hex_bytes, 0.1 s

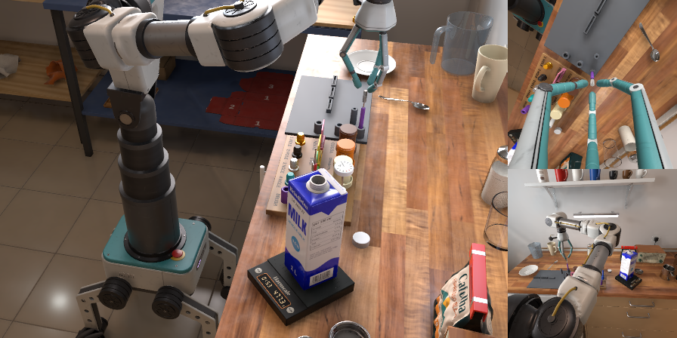R 255 704 1165, 0 100 0, 99 0 -13, 21, tips 0 -17 200, 14 8 199, -14 8 200. Base. Camera 1770, 0 63 77, 100 0 0

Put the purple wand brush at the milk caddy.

7F680288A800800800E21800800800800800800800800800800800800
